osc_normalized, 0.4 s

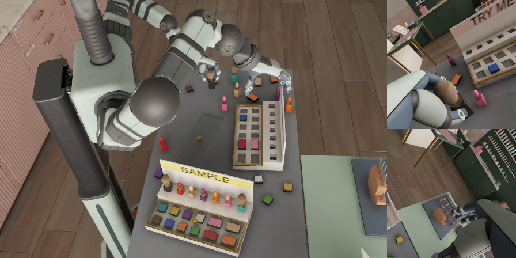R 462 -187 449, 0 0 -100, 100 0 0, 81, tips 13 -10 103, 18 89 104, 3 90 105, -11 90 102. L 386 261 137, 1 -29 -96, -100 -4 0, 19, tips 13 -24 104, 19 -56 105, 6 -56 105, -8 -36 47. Base. Camera 217 -915 1120, 4 69 -72, 98 -17 -10

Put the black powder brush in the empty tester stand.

[-0.002, 0.001, 0.001, 0.000, 0.000, 0.000, -1.00, 0.000, 0.000, 0.000, 0.000, 0.000, 0.000, 0.000, 0.000, 0.000, 0.000, 0.000, 0.000, 0.228, -0.129, 0.032, -0.006, -0.003, 0.315, 0.89, 0.000, 0.000, 0.000, 0.000, 0.000, 0.000, 0.000, 0.000, 0.000, 0.000, 0.000, 0.000, 0.000, 0.000, 0.000]
